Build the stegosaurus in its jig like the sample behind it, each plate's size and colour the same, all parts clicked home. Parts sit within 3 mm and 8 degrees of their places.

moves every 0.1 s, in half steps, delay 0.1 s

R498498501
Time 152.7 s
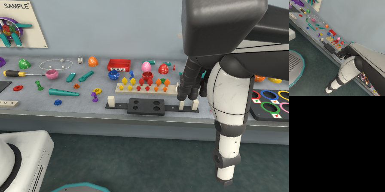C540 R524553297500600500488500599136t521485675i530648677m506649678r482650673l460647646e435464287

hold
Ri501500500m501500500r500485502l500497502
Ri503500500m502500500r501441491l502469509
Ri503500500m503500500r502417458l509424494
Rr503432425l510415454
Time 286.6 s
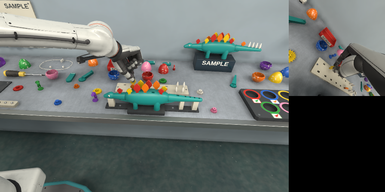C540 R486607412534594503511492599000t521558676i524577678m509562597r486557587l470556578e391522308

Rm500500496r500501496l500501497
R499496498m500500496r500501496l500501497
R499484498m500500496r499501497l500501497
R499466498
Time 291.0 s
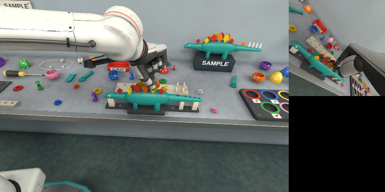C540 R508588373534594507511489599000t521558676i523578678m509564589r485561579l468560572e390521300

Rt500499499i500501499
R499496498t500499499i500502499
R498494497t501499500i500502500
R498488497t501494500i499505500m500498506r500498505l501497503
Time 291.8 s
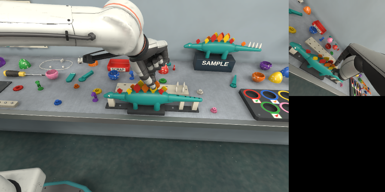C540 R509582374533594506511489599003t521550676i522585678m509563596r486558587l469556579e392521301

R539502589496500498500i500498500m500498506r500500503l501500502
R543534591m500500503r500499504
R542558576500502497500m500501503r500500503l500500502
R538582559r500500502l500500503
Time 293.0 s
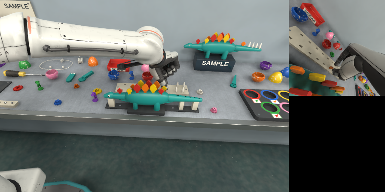C540 R523607399534594504512492599002t521549676i522584678m509561605r486557594l470555585e412530315

R497528500t500502501i500497500
R497524500t500504500i500494500
R497506500t500505500i501494500
Rt500505500i501494500
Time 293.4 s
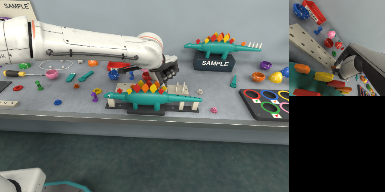C540 R523612399534594504512492599000t521552677i523580679m509561605r486557594l470555585e413530315

Rt500504500i501495500
R500498500t501507498i502490497l500500499
Rt503525490i505473488m500500497r500500496l500501497
Rt505541480i508459477m500499495l501501496
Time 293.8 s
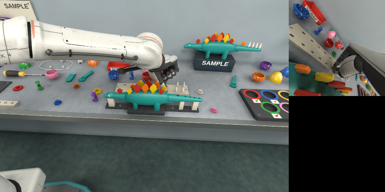C540 R523611400534594504512492599000t521554677i524576679m509561605r486557594l470555584e413530315

R499496498t506546476i509455473r500500496l501501496
R499482498t507546476i510454473m500500495r500500496l501501496
R498466497m500500495r500500496
R501440489t506545477m500500496r500501496l501501497
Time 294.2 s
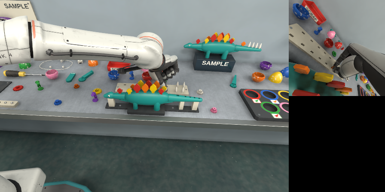C540 R523609400534594504512491599000t521557676i524575678m509561598r486557588l470557579e412530315

R508426478i510453473m500500496r500501496l500501497
R521426456m500500496r500501496l500501497
R531442433498498501500
R533460416m500501497r500501497l500501497
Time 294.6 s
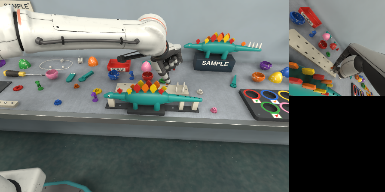C540 R527595393534594504512491599000t521557676i523576678m509561593r486558583l470558575e412529311

R528478412
R518498425t507544477m500502498r499502498
R507514451
R503516478
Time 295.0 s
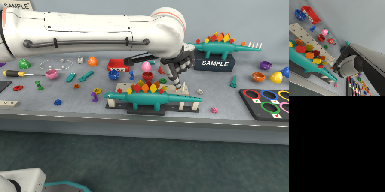C540 R532592376534594505511491599000t521557676i523576678m509563590r486560580l469559572e413528307

R501504494m500501499r500502499
hold
hold
hold
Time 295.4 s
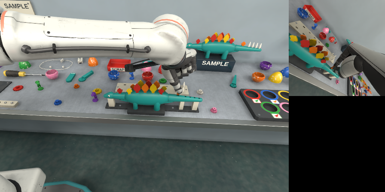C540 R532593374534594504511492599000t521557676i523576678m509564589r486561579l469559572e413528307

R500500500
R500502500503500500500
R499506498
R499508498
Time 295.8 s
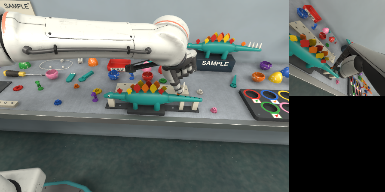C540 R533594374534594505511491599000t521557676i523576678m509564589r486561579l469559572e413528307

R497508500
R497508500
R497508500
R498508501
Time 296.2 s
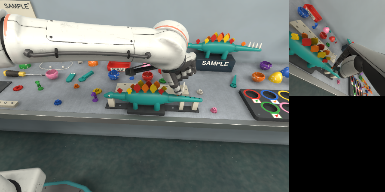C540 R532596374533594505511491599000t521557676i523576678m509564589r486561579l469559572e413528307

R498508501
R499508498
R499510498
R497514500
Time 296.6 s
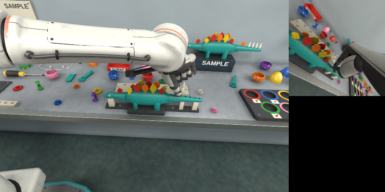C540 R532597374534594505511490599000t521557676i523576678m509564589r486561579l469559572e413528307

R497518500
R498518501498500501500
hold
hold
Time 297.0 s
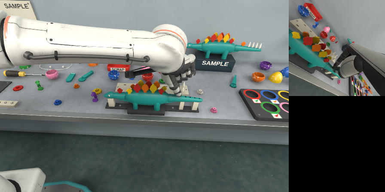C540 R532597374534594505511490599000t520558676i523576678m509564589r486561579l469559572e413528307

R497508500t506534485i507463482
R497498500t502512496i502487495
R498498501t500499500i500501500
R498498501t500499500i500501500
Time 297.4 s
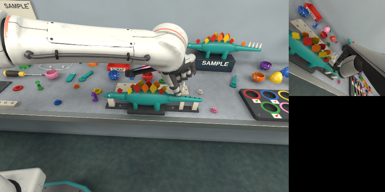C540 R532597374533594505511491599000t521556676i523577679m509564589r486561579l469559572e413529307

Rt500499500i500502500
R499494498t500499499
R499490498t500495499i499506499m500499502r500499502l500499502
R498482501t500497500i499504500m500500503
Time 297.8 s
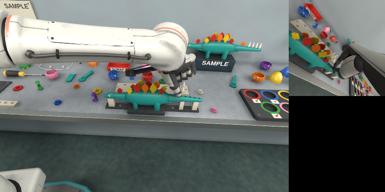C540 R532596374533594505511491599000t520553675i523580678m509564590r486561580l469559573e413529307

R498468517499500496500t501494501i499507500m500498509r500500505l501497507
R500462536499500493500m500500507r500499506l501499505
R501482566499500486500i500502500m499499509r500499506l501499504
R505514590498502481500m499499507l500500502
